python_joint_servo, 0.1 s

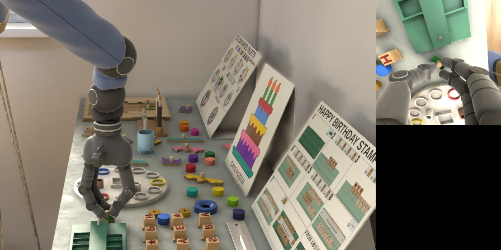R joints 84 86 -125 120 -53 -19 -37, 399 -574 31, -1 0 -100, -90 44 1, 4, tips 0 -14 177, 15 15 178, -15 12 179. Torso joints 826. Camera 292 -1867 648, 21 93 -31, 98 -21 2
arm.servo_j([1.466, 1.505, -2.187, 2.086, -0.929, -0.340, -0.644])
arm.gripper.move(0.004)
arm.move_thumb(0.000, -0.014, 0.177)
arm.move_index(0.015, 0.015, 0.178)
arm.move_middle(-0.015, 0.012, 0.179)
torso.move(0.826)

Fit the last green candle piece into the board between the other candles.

arm.gripper.move(0.001)
arm.move_thumb(0.000, -0.012, 0.176)
arm.move_index(0.015, 0.014, 0.178)
arm.move_middle(-0.015, 0.011, 0.178)
